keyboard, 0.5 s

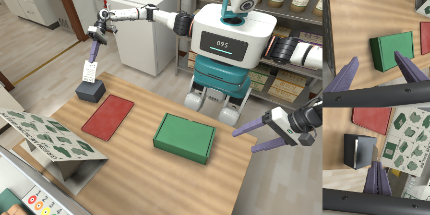R -405 639 862, -26 58 -77, -18 -82 -55, 0. L 282 619 340, -58 81 11, -74 -58 33, 90. Base. Camera 1620, -3 77 63, 100 4 0

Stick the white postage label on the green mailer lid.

R> d26 r1 s53
